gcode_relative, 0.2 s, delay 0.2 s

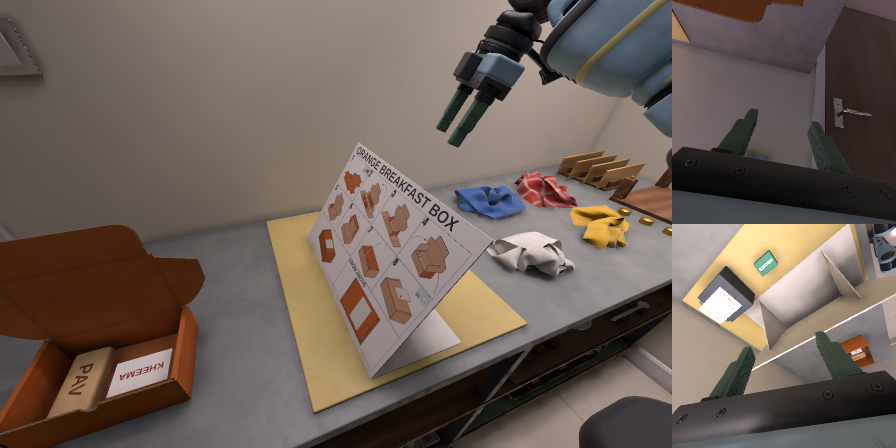R 593 -383 1169, 15 32 -94, -91 41 -1, 77. L 601 404 1245, 65 0 -76, 0 100 0, 64. Base. Head -19 35. Camera 206 -28 1301, 77 -27 -58, -33 -94 0

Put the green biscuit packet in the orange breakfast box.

T1 G91 G1 X4.1 Y-5.0 Z-54.6 A-0.3 B0.1 C5.6 S77.1
